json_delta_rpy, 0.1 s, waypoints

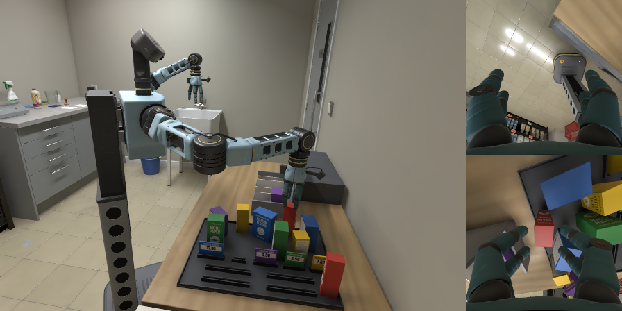R 459 -500 994, 0 0 -100, -74 -67 0, 45, tips 19 -31 131, 19 30 131, -19 30 131, -19 -31 131. L 381 359 1221, 0 0 -100, 0 -100 0, 112, tips 19 66 131, 19 -66 131, -19 -66 131, -19 66 131. Base. Camera -73 -1109 1431, 41 85 -34, 90 -42 4

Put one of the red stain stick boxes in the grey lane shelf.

{"right": {"position": {"x": 0.3, "y": 0.2, "z": -14.5}, "thumb": {"thumb_x": 0.0, "thumb_y": -0.2, "thumb_z": -0.1}, "index": {"index_x": 0.0, "index_y": 0.1, "index_z": -0.1}, "middle": {"middle_x": 0.0, "middle_y": 0.1, "middle_z": -0.1}, "ring": {"ring_x": 0.0, "ring_y": -0.1, "ring_z": -0.1}}, "left": {"position": {"x": -0.1, "y": 0.6, "z": -0.1}}, "base": {"forward": 0.3, "left": 0.0, "turn_left": 0.1}}
